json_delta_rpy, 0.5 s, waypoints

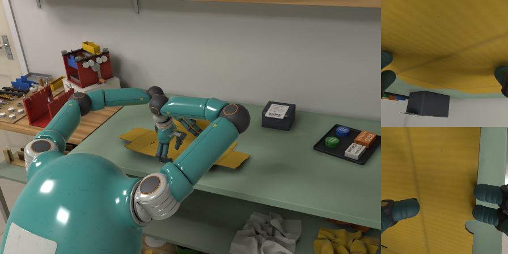R 455 -38 55, 20 0 -98, -98 0 -20, 50, tips 0 -32 130, 12 35 132, -12 35 132. L 720 17 22, 42 -53 -74, 74 67 -6, 106, tips 0 62 145, 12 -61 146, -12 -61 147. Base. Camera -651 -838 942, 73 47 -49, 51 -86 -7

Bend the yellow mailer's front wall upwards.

{"right": {"position": {"x": 29.6, "y": 0.2, "z": 56.9}, "rotation": {"roll": -0.1, "pitch": 15.3, "yaw": 0.1}, "grip": 0.26, "thumb": {"thumb_x": 0.0, "thumb_y": -0.1, "thumb_z": 0.0}, "index": {"index_x": 0.0, "index_y": -8.8, "index_z": -3.6}, "middle": {"middle_x": 0.0, "middle_y": -8.7, "middle_z": -3.6}}, "left": {"position": {"x": -1.0, "y": 1.8, "z": -9.2}, "rotation": {"roll": 0.1, "pitch": 1.3, "yaw": -0.2}, "grip": 0.83, "thumb": {"thumb_x": 0.0, "thumb_y": -1.0, "thumb_z": 0.0}, "index": {"index_x": 0.0, "index_y": 0.8, "index_z": 0.3}, "middle": {"middle_x": 0.0, "middle_y": 0.4, "middle_z": 0.0}}, "base": {"forward": 0.0, "left": 0.1, "turn_left": 0.0}}
